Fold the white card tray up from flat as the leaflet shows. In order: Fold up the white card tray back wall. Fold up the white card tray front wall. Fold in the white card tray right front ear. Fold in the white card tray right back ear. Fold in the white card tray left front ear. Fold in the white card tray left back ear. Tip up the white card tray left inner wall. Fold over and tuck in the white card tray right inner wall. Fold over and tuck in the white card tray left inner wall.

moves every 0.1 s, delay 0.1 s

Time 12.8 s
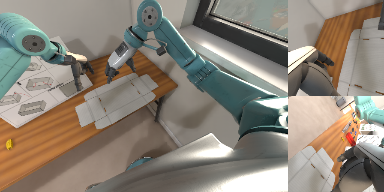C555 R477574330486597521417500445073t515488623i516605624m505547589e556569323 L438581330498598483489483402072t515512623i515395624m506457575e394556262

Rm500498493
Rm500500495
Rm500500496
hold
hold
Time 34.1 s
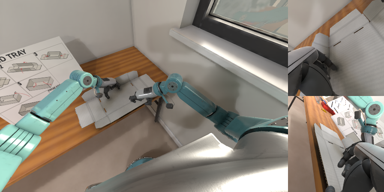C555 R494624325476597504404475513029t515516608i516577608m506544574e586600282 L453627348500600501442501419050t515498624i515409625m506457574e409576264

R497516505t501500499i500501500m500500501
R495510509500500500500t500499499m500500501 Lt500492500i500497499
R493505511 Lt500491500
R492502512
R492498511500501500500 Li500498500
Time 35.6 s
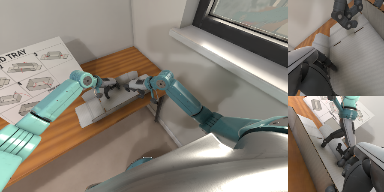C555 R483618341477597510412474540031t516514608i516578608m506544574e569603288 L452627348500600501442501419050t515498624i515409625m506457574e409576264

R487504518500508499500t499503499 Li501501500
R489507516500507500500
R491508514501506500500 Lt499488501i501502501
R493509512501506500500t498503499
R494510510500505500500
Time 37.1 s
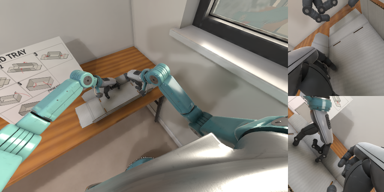C555 R483610349481597517427474563029t515517607i516578608m506544574e561604288 L452627349500600500442500418050t516497624i515409624m506457574e410576264

Li502506501
hold
hold
R499502502 Lt500485500
R499503503 Li502506501
Li502507501
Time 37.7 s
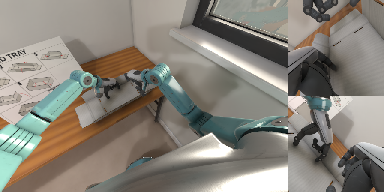C555 R483611349481597517427474563030t515516607i516578608m506544574e561604288 L452627349500600501442500418050t516497624i515409625m506457574e410576264

hold
Lt499484500
hold
R500500502499500499500t500497503i499503503 Li501508500
R507492502496501496500t500492510i499508511
R517483503492503492500t500490515i500508516
R528485505490504490500t500491512
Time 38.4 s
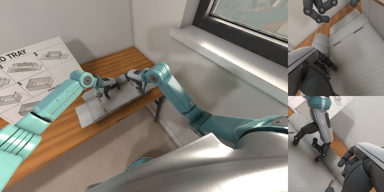C555 R485609349484598514426479564038t516510614i515585616m506544574e561602292 L452627349500600500442500418049t515497624i515410625m506457574e410576264

R536494506489504490500t501497506 Lt500484500
R538506505489504490500t500499502i500502501
R535515505490504489500t500501500e511496504 Li501508501
R523528504490504489500t499499500
R510538503489504489500 Lt500485500
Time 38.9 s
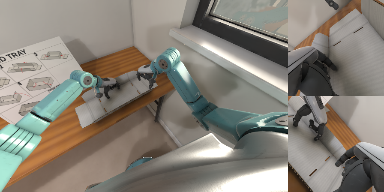C555 R504610350503600496430505571046t516505624i515589625m506544574e565599297 L452627349500600501442500418049t515497624i515410625m506457574e410576264

R502536503489504489500
R499527504490504490500
R498515503494503494500
Lt500486500
R499502501500500499500
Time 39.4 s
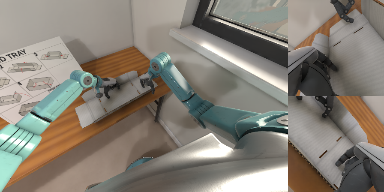C555 R505623351517597480437526573047t515504624i515590625m506544574e561598299 L453627349500600501442501419048t515497624i515411625m506457574e410576264

hold
hold
R492501510500500501500
R485500519499501501500
R481498524 Li502507501
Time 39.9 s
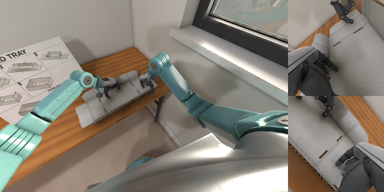C555 R503623353517597480437526573048t515504624i515590625m506544574e558596301 L452627349500600501442501418047t515496624i515411625m506457574e410576264

R482496524
R480495519
R477495512e485488512 Lt500487500
R474495501e490491509 Li501506500
R473497491t501501501e493494506
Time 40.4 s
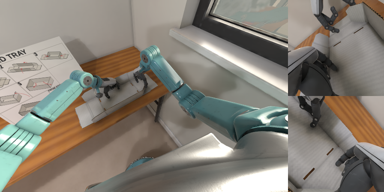C555 R493620361517596480437527573049t514503624i515590625m506544574e549590308 L453627349500600501442501418047t515496624i515411625m506457574e410576264

R476500482e497498501
R481503477t502501501e503501499
R488507473t503502500e508505496
R492506473e507507493
R496487488
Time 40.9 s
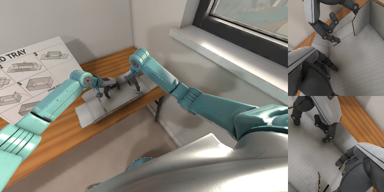C555 R483621350517597480437526573047t514505624i515590625m506544574e550591307 L453627349500600501442501418047t515496624i515411625m506457574e410576264

R499467507t502499500
R500462525
R501470536500500500500t500498500
R501482545t499499500
R501492549e491470520 Li501506501
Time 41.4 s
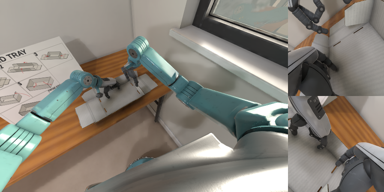C555 R483606358517597480437526573047t516504624i515590625m506544574e545580316 L453627349500600501442501418047t515496624i515410625m506457574e410576264

R501497552e491466520
R502501551e487466517
R501515541e485477509
R500530530
R500534516
